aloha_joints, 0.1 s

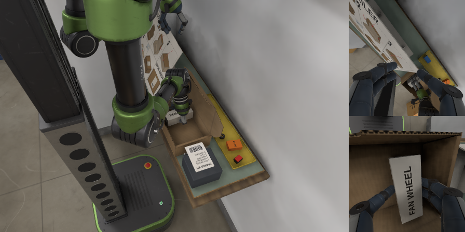R joints -49 -8 86 -17 -90 -39, 304 20 64, 8 34 -94, -3 94 34, 44, tips 0 -31 145, 12 30 146, -12 31 146. L joints 19 -22 143 38 -92 126, 359 238 355, 14 0 -99, 70 -71 10, 39, tips 0 28 145, 12 -28 146, -12 -28 146. Torso joints 841. Base. Camera 16 -600 885, 25 58 -77, 93 -37 2
[0.328, -0.376, 2.502, 0.659, -1.614, 2.191, 0.31, 0.000, 0.028, 0.145, 0.012, -0.028, 0.146, -0.012, -0.028, 0.146, -0.850, -0.148, 1.506, -0.291, -1.577, -0.675, 0.35, 0.000, -0.031, 0.145, 0.012, 0.030, 0.146, -0.012, 0.031, 0.146, 0.841, 0.000, 0.000, 0.000]

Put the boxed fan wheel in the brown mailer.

[0.328, -0.376, 2.502, 0.660, -1.615, 2.192, 0.31, 0.000, 0.029, 0.145, 0.012, -0.028, 0.146, -0.012, -0.028, 0.146, -0.852, -0.146, 1.500, -0.291, -1.573, -0.670, 0.36, 0.000, -0.033, 0.145, 0.012, 0.032, 0.146, -0.012, 0.032, 0.146, 0.841, 0.000, 0.000, 0.000]
